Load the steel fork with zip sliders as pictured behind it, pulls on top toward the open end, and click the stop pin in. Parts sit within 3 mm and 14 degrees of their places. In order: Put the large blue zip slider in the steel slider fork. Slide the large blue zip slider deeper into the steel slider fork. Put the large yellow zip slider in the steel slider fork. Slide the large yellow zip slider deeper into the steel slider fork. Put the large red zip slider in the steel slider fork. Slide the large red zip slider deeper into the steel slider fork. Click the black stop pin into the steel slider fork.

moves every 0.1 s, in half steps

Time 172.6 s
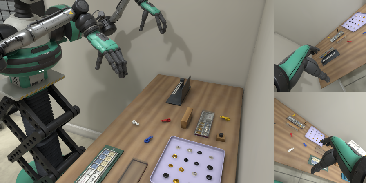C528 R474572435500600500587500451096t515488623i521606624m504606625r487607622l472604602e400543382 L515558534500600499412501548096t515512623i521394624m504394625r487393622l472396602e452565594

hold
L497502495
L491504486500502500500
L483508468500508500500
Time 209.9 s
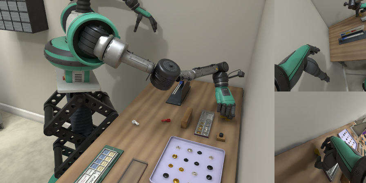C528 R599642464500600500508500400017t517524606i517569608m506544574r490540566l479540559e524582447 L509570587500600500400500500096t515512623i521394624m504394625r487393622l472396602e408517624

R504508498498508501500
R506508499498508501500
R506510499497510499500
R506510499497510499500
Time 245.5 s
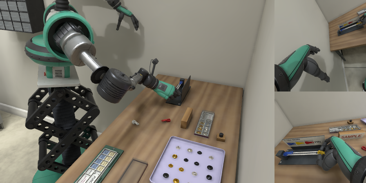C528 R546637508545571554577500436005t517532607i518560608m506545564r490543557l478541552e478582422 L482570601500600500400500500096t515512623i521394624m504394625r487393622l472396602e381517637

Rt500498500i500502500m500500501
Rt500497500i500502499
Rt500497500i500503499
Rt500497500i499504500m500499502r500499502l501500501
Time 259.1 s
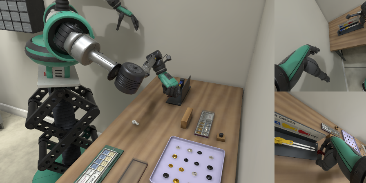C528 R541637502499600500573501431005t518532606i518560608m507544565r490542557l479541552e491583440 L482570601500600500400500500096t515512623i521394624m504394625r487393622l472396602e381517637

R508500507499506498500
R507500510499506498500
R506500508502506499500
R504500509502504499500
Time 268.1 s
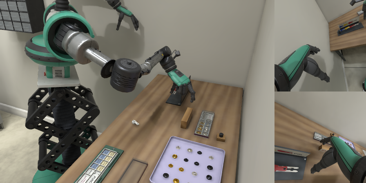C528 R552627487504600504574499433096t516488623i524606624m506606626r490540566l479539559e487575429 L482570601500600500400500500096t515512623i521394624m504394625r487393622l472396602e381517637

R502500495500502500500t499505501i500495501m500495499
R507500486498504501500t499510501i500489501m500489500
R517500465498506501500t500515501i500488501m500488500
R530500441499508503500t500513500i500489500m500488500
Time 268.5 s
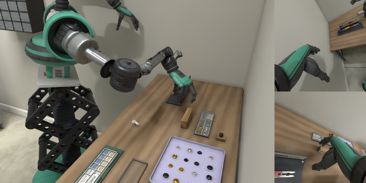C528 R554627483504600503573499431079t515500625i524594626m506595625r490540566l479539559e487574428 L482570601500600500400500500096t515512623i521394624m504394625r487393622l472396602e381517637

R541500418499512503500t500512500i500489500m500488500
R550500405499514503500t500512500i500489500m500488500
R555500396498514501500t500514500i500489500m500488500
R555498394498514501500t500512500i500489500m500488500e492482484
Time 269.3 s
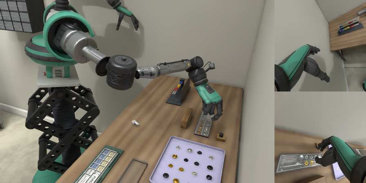C528 R575627443500600501557500418027t515526625i524568626m506568625r490540566l479539559e484570423 L482570601500600500400500500096t515512623i521394624m504394625r487393622l472396602e381517637

R543514415498512501500t500503500
R534522433498510501500t500503499i499496499m500497499r500500499
R523524456t500502500i500499500m500499500r500501500
R515522475497504499500r500501500
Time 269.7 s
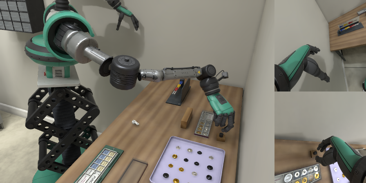C528 R581632430499600500552501415022t515529624i524565625m506566625r490541566l479539559e487571426 L482570601500600500400500500096t515512623i521394624m504394625r487393622l472396602e381517637

R506514490499502498500r500500501
hold
R500500500
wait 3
R500502500
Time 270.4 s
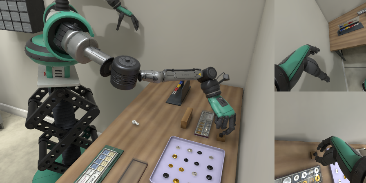C528 R582633429500600500552500414022t515528625i524565626m506566625r490540567l479539559e487572427 L482570601500600500400500500096t515512623i521394624m504394625r487393622l472396602e381517637

R503506501
R503510501
R503512501
R502512499
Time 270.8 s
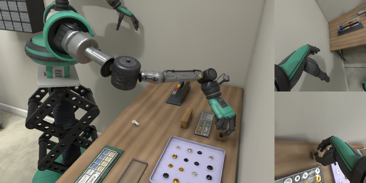C528 R582635429500600500552500414022t515528625i524565626m506566625r490540567l479539559e487573428 L482570601500600500400500500096t515512623i521394624m504394625r487393622l472396602e381517637

R500510500
R500510500
R498510501
R500512500
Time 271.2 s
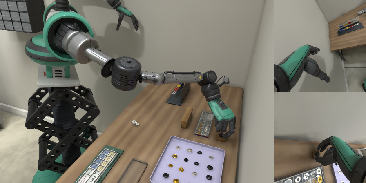C528 R582637429499600500552500414022t515529625i524565626m506566625r490540567l479539559e488573429 L482570601500600500400500500096t515512623i521394624m504394625r487393622l472396602e381517637

R500510500
R500508500
R500506500
R500506500
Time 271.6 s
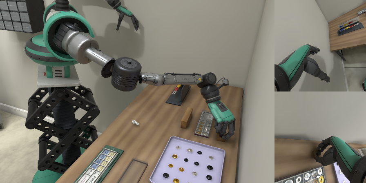C528 R582639429500600500552500414022t515528625i524565626m506566625r490540567l479539559e488574430 L482570601500600500400500500096t515512623i521394624m504394625r487393622l472396602e381517637

R500506500
R498506501
R500500500
hold
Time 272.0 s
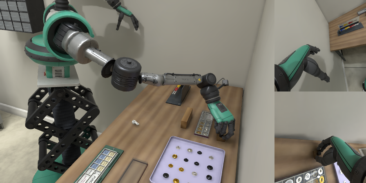C528 R582639430500600500552500414021t515529624i524565626m506566625r490540567l479539559e488574430 L482570601500600500400500500096t515512623i521394624m504394625r487393622l472396602e381517637

Rt500499500
hold
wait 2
Rt500504500i500494500m500495500
R498498501t500505500
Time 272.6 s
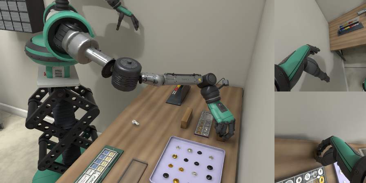C528 R582639429500600500552500414018t515530624i524563626m506563626r490540567l479539559e488574430 L482570601500600500400500500096t515512623i521394624m504394625r487393622l472396602e381517637

Ri500493500m500495500
Rt500505500i500493500m500495500
Rt500504500i500493499m500495500
Rt500500499i499497499m500499500
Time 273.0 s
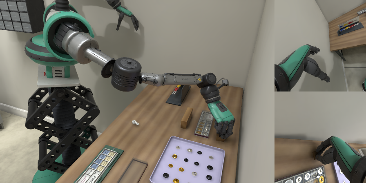C528 R582639429500600500552500414009t515533625i524555626m506559626r490540567l479539559e488574430 L482570601500600500400500500096t515512623i521394624m504394625r487393622l472396602e381517637

Rt501507498i498496498m500497498r500500499
Rt501513496i498496498m500495497r500500497l501500497
Rt501515496i499494498m500494497
Ri499493498m500493497r500500497
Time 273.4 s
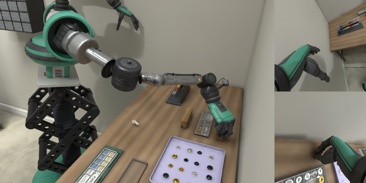C528 R582639429500600500552500414006t516535624i524555625m506559625r490540564l479539557e488574430 L482570601500600500400500500096t515512623i521394624m504394625r487393622l472396602e381517637

R500498500t501514495m500492496r500500497l501500497
Rm499491496r500500497
Rt501515495r500500497
Ri498493497r500500497l500500498
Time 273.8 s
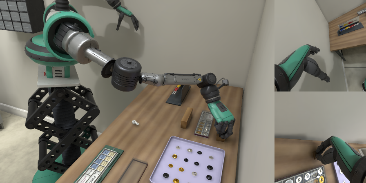C528 R582639429500600500552500414006t516536624i524554625m506559625r490540560l480539554e488574430 L482570601500600500400500500096t515512623i521394624m504394625r487393622l472396602e381517637

hold
Rt500515494m500491496r500501497l500501498
R500498500t500516494
R500496500
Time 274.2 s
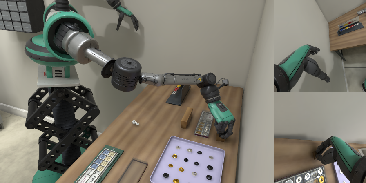C528 R582639429500600500552500414005t515536624i523554625m506559625r491541558l479540552e488574430 L482570601500600500400500500096t515512623i521394624m504394625r487393622l472396602e381517637

R500490500t501517494i499493497m500490495r499501499l500501499
R500484500
R500472500r499501499
R500460500t501518493m499489495r500501499l500501500
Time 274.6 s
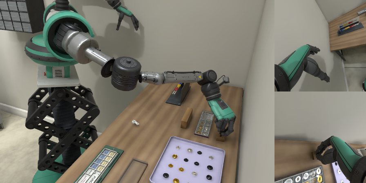C528 R582635430500600500552500414005t515536624i524553625m506559625r490542557l479541551e488573429 L482570601500600500400500500096t515512623i521394624m504394625r487393622l472396602e381517637

R500444500
R497432499
R497424504
R496422506
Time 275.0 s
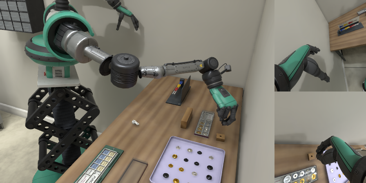C528 R582622430500600500552500414004t515537623i524553625m505559625r490542556l478542551e487570426 L482570601500600500400500500096t515512623i521394624m504394625r487393622l472396602e381517637

R491434522
R482448542500498500500
R470470567
R463484584500498500500e499496498
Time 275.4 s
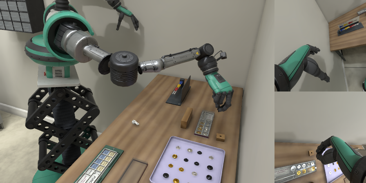C528 R578612440500600500552500415004t515537623i524553625m505559625r490542556l478542551e487567425 L482570601500600500400500500096t515512623i521394624m504394625r487393622l472396602e381517637

R458496598500498500500
R455498601
R453502605501498502500
R453502605t500517494m500488494r500501499
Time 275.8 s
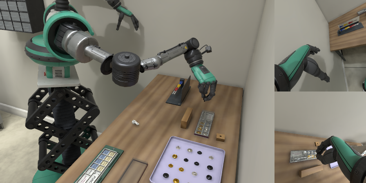C528 R570612457501600499553499415004t515537623i524553625m505559625r490542556l478542551e488568427 L482570601500600500400500500096t515512623i521394624m504394625r487393622l472396602e381517637

R455500606503496501500
R454500604e520512537
R454500604e523512542
R454500604500498500500e524514551
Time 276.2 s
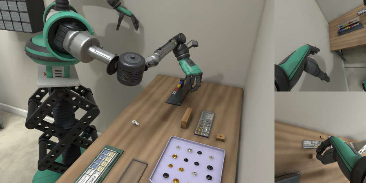C528 R560612481501600500555500416004t515537624i524553624m505559625r490543556l478542551e492571434 L482570601500600500400500500096t515512623i521394624m504394625r487393622l472396602e381517637

R454500604e525516557
R454500604500496500500e525502557
R456504599e529482555
R461508590e528470553
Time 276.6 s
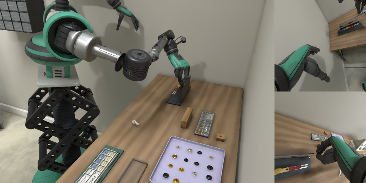C528 R551613501501600500557499418004t515537624i524553624m505559625r490543556l478542551e497572445 L482570601500600500400500500096t515512623i521394624m504394625r487393622l472396602e381517637

R468520573501498502500t499517494i498495499m500487494e522474545
R477534553e515480535
R487546528e508488521
R494550512e503498510
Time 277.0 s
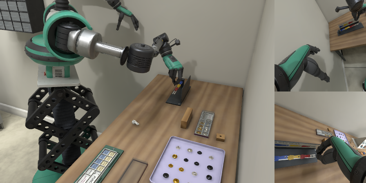C528 R547620511501600500557499418004t515537624i523553625m505559625r490543556l478542551e500568453 L482570601500600500400500500096t515512623i521394624m504394625r487393622l472396602e381517637

R499542503
R500528500
R500512500
hold
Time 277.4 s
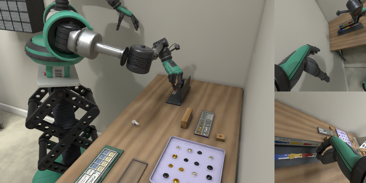C528 R547625511501600500557500418004t515537624i523553625m505559625r490543556l478542551e500569454 L482570601500600500400500500096t515512623i521394624m504394625r487393622l472396602e381517637

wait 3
R500502500
R500506500
R501508502
R501510502
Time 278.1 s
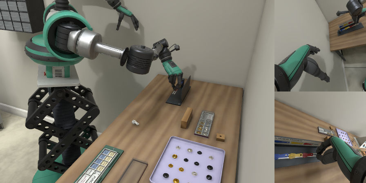C528 R547626511501600500557500418004t515537624i523553625m505559625r490543556l478542551e500569454 L482570601500600500400500500096t515512623i521394624m504394625r487393622l472396602e381517637

R501510502
R501510502
R502508499
R500508500
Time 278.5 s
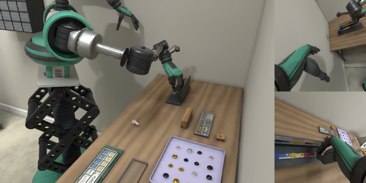C528 R547628512501600500557500418004t515537624i523553625m505559625r490543556l478542551e500570454 L482570601500600500400500500096t515512623i521394624m504394625r487393622l472396602e381517637

R500506500
R500506500
R500504500
R499504498
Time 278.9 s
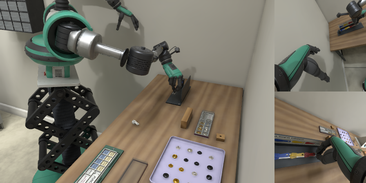C528 R547629512501600500557500418004t515537624i523553625m505559625r490543556l478542551e500571455 L482570601500600500400500500096t515512623i521394624m504394625r487393622l472396602e381517637

R500506500
R500498500
R500498500
hold
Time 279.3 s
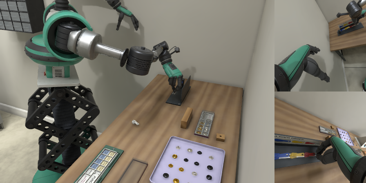C528 R547629512501600500557500418004t515537624i523553625m505559625r490543556l478542551e500571455 L482570601500600500400500500096t515512623i521394624m504394625r487393622l472396602e381517637

hold
Rt498517493i499496498m500487493
hold
R500502500
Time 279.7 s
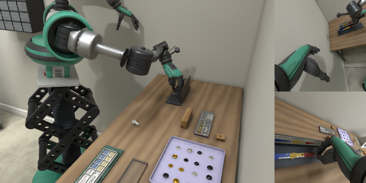C528 R547629512501600500557500418004t514537624i523552625m505559625r490543556l478542551e500571455 L482570601500600500400500500096t515512623i521394624m504394625r487393622l472396602e381517637

R499506498
R499510498
R499512498
R500514500
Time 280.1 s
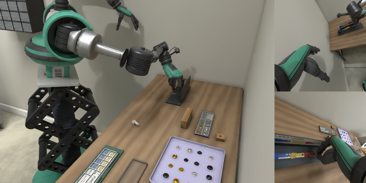C528 R547630511501600500557500418004t514537624i523552625m505559625r490543556l478542551e500571455 L482570601500600500400500500096t515512623i521394624m504394625r487393622l472396602e381516637

hold
R499510498499500503500
hold
hold
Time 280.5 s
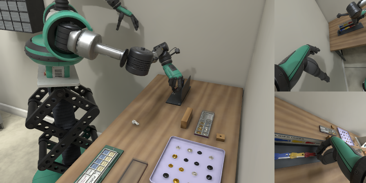C528 R547631511500600500557500418004t514537623i523552625m505559625r490543556l478542551e500571455 L482570601500600500400500500096t515512623i521394624m504394625r487393622l472396602e381517637

R499512498
R497516499t500520492i499495498m500485492
R497520499m500484492
R497522499
